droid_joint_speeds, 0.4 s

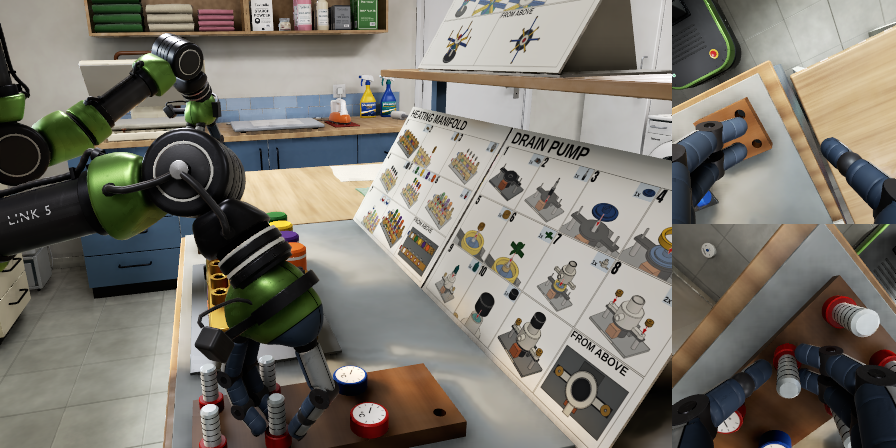R joints 12 -9 112 -19 -68 -150, 450 -331 59, 0 0 -100, -76 65 0, 18, tips 0 -18 145, 12 17 146, -12 16 147. L joints 27 -3 125 -20 -86 -152, 410 430 163, 0 0 -100, 51 86 0, 60, tips 0 39 145, 12 -38 147, -12 -38 147. Torso joints 736. Base. Camera 404 -755 377, 23 93 -30, 97 -25 -2

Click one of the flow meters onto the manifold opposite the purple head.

[0.00, 0.00, 0.00, 0.00, 0.00, 0.00, 1.00, 0.000, 0.016, -0.006, 0.000, -0.011, -0.004, 0.000, -0.015, -0.006, 0.00, 0.00, 0.00, 0.00, 0.00, 0.00, 0.52, 0.000, 0.000, 0.000, 0.000, 0.000, 0.000, 0.000, 0.000, 0.000, 0.000, 0.000, 0.000, 0.000]
